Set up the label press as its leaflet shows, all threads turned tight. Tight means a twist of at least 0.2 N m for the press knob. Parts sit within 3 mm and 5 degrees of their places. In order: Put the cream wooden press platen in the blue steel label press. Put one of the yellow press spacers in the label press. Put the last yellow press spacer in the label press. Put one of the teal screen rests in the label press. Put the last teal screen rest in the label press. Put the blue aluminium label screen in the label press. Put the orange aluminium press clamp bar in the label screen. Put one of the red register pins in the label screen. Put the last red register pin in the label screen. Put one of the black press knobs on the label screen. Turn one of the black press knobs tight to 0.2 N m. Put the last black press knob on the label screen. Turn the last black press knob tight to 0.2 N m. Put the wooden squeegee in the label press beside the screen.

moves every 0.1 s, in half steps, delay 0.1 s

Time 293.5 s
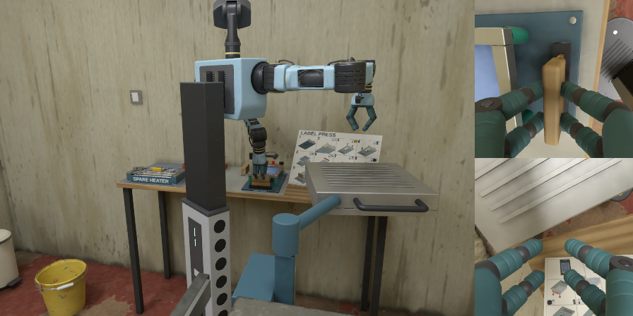C514 R620550575500600500415500553021t519482631i519518631m481518631r481482631e584501509 L526620643506597522472523407009t518512630i519487630m481487630r481512630e501535697

L498508500
L498518500
L498520500
L496516500
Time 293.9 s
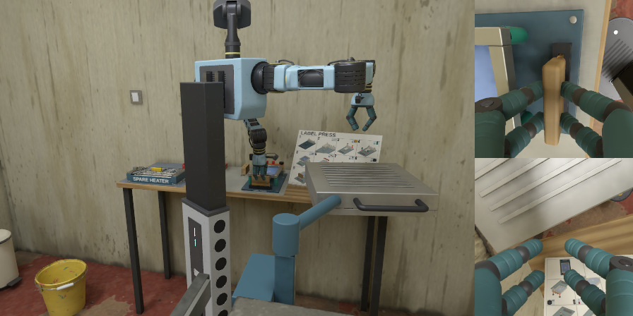C514 R620550575500600500415500553021t519482631i519518631m481518631r481482631e584501509 L526622643506597522472523407009t518512630i519487630m481487630r481512630e501535696

hold
L496504500
hold
hold
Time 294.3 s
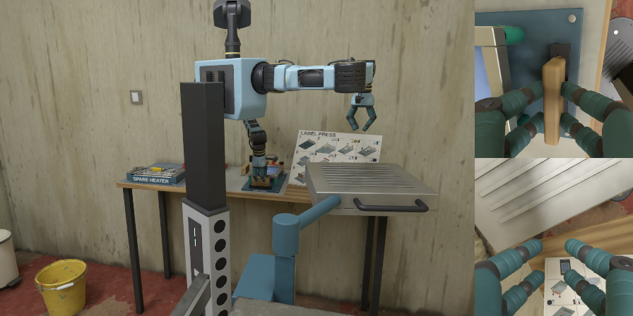C514 R620550575500600500415500553021t519482631i519518631m481518631r481482631e584501509 L526623643506597522472523407009t518512630i519487630m481487630r481512630e501536696

Lt500481490i500532480m500532480r500469480
Lt500499500i500499500m500499500r500499500
Lt500502500i500498500m500498500r500502500
L498496502t500504500i500496500m500496500r500504500
L498476502t500511500i500491500m500491500r500512500
L498450504t500526501i500476500m500476500r500527500
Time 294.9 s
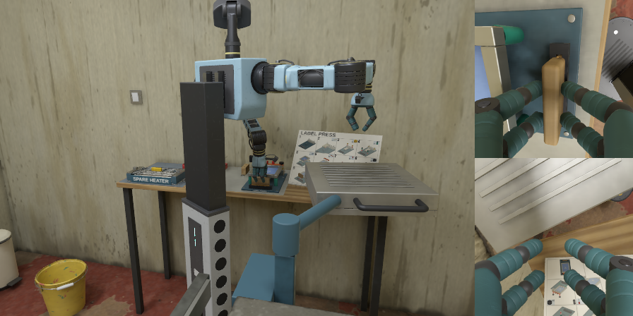C514 R620550575500600500415500553021t519482631i519518631m481518631r481482631e584501509 L526623643506597522472523407015t518515630i519483631m481483631r481515631e501536696

L492428518498500500500t500521501i500480500m500480500r500522500
L486418538494500502500t500513500i500487500m500487500r500514500
L479426566492500502500t500503500
L473440586490500504500r500501500
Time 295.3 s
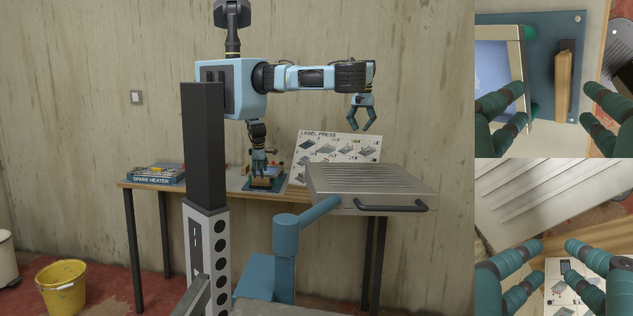C514 R620550575500600500415500553021t519482631i519518631m481518631r481482631e584501509 L525614645506598520472521406058t518537631i519464631m481464631r481537631e499531701

L469454598490500504500
L469460602488500504500
L469460602488500504500
L469460602488498504500
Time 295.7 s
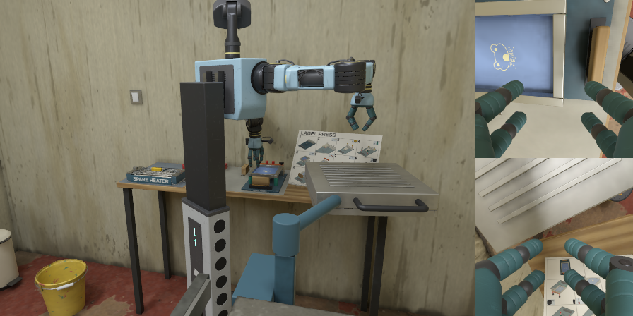C514 R620550576500600500415500553021t519482631i519518631m481518631r481482631e584501509 L521605660504599514472515405059t518538631i519463631m481463631r481538631e484519713

L469460602488498504500
L469462602488498504500
L469462600488500502500
L469462598490500502500
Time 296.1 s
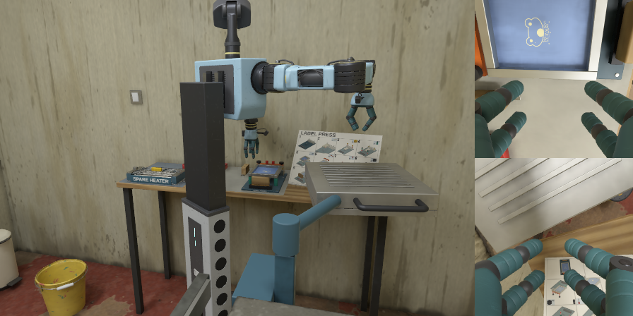C514 R620550575500600500415500553021t519482631i519518631m481518631r481482631e584501508 L516598677502600507472507404059t518538631i519462631m481463631r481538631e464509719

L473466586492500502500
L479472570494500504500
L486482544496500502500
L492492522
